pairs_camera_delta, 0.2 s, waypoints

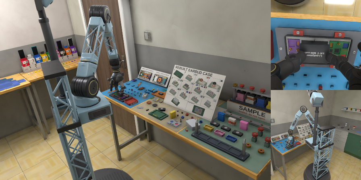R -140 6 1963, 12 91 40, -62 -25 74, 40, tips 0 -33 176, 30 94 177, 0 31 178, -30 94 177. Camera 851, -12 -91 -41

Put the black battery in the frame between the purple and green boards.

position x=+0 y=+5 z=+1 rotation rx=-0.3 ry=+0.0 rz=+0.0 grip=-15 thumb thumb_x=+0 thumb_y=+5 thumb_z=-1 index index_x=+0 index_y=+1 index_z=+0 middle middle_x=+0 middle_y=-9 middle_z=-3 ring ring_x=+0 ring_y=+1 ring_z=+0
